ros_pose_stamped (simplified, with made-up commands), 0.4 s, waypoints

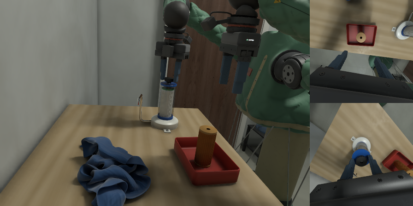R 632 327 185, 1 0 -100, -85 53 0, 41. L 511 569 231, 0 0 -100, -1 -100 0, 81. Base. Camera 728 1070 339, -7 -94 -32, -100 4 8
right_pose: {position: {x: 0.6320, y: 0.3274, z: 0.1849}, orientation: {x: -0.483, y: 0.875, z: -0.001, w: 0.002}}
right_gripper: {position: 0.0406}
left_pose: {position: {x: 0.5111, y: 0.5692, z: 0.2310}, orientation: {x: 1.000, y: -0.004, z: -0.001, w: 0.000}}
left_gripper: {position: 0.0805}
base: {forward: 0.0000, left: 0.0000, turn_left: 0.000}

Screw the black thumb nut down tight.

right_pose: {position: {x: 0.6318, y: 0.3272, z: 0.1841}, orientation: {x: -0.803, y: 0.596, z: 0.000, w: 0.001}}
left_pose: {position: {x: 0.5110, y: 0.5691, z: 0.2312}, orientation: {x: 1.000, y: 0.000, z: 0.000, w: 0.000}}
base: {forward: 0.0002, left: 0.0002, turn_left: -0.001}
